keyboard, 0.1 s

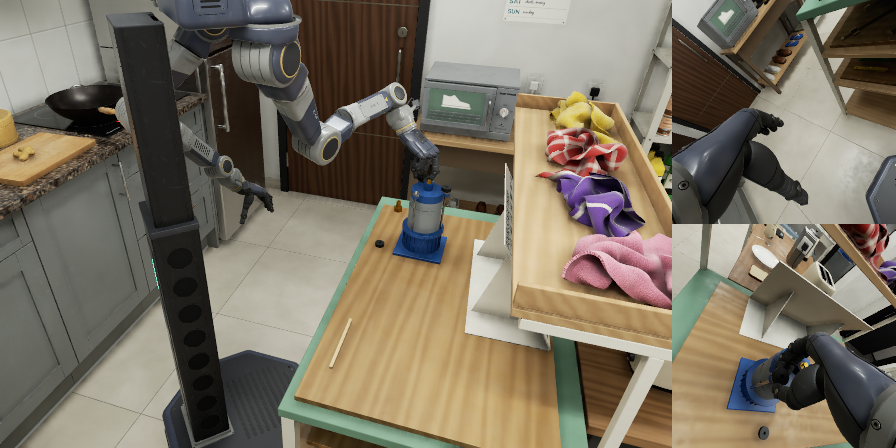R 257 627 1266, 0 100 0, 81 0 -59, 19, tips 15 29 124, 24 64 125, 6 63 125, -10 43 56, -22 42 51. L -251 858 1422, 0 100 0, -72 0 -70, 96, tips 15 12 123, 21 -106 124, 4 -106 125, -13 -107 122, -28 -104 102. Base. Camera 1655, 1 53 85, 100 -2 0

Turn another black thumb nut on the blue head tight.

R> x15 thumb -2 -7 2 index 0 4 1 middle 0 3 1
